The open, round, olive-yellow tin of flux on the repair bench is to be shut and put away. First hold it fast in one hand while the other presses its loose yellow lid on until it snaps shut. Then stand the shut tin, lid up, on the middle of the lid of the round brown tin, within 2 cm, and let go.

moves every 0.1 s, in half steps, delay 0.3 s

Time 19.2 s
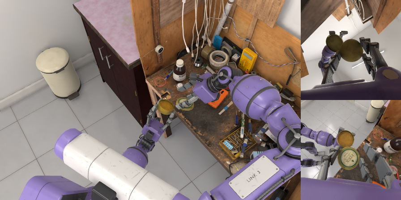C557 R519742407436576512540520589071e588675323 L500761406538411525418480554066e438786323

hold
hold
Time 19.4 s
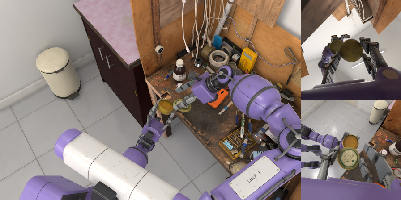C557 R517740405433574509539524589071e588675323 L500761406538411525418480554066e438786323

R482502511
R466504523
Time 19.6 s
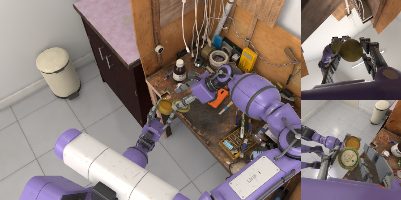C557 R517739405433574508539526589071e588675323 L500761406538411525418480554066e438786323

R455508532e472498540
R453510531e471496538
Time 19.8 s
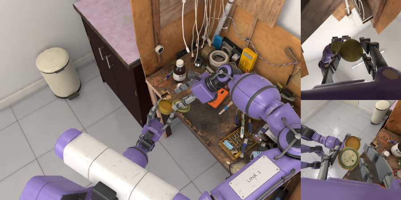C557 R516739405433574508539526589071e587675324 L500761406538411525418480554066e437786323

R457514523
R467518516
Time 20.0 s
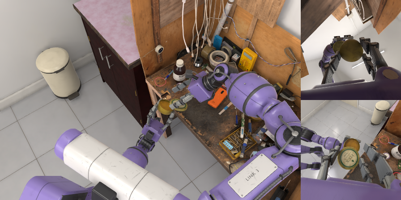C557 R512740408433574508539526589071e584675329 L500761406538411525418480554066e438786323

R475520507
R483520501
